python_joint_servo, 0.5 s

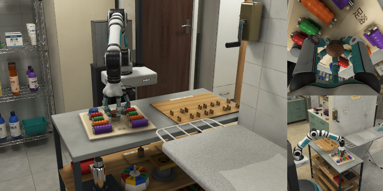R joints 24 35 80 0 65 86, 625 -254 52, 0 0 -100, -34 -94 0, 46, tips 0 -31 147, 29 -10 146, 18 25 147, -19 25 147, -30 -10 147. Torso joints 529. Base. Camera 1829 -682 598, -85 40 -34, 43 90 0
arm.servo_j([0.422, 0.616, 1.395, -0.002, 1.132, 1.495])
arm.gripper.move(0.046)
arm.move_thumb(0.000, -0.031, 0.147)
arm.move_index(0.029, -0.010, 0.146)
arm.move_middle(0.018, 0.025, 0.147)
arm.move_ring(-0.019, 0.025, 0.147)
arm.move_little(-0.030, -0.010, 0.147)
torso.move(0.529)
base.move(0.000, 0.000, 0.000)

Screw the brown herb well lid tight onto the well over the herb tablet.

arm.servo_j([0.422, 0.615, 1.399, -0.002, 1.126, 2.552])
arm.gripper.move(0.031)
arm.move_thumb(0.000, -0.022, 0.143)
arm.move_index(0.018, -0.006, 0.141)
arm.move_middle(0.009, 0.015, 0.142)
arm.move_ring(-0.012, 0.014, 0.142)
arm.move_little(-0.017, -0.006, 0.141)
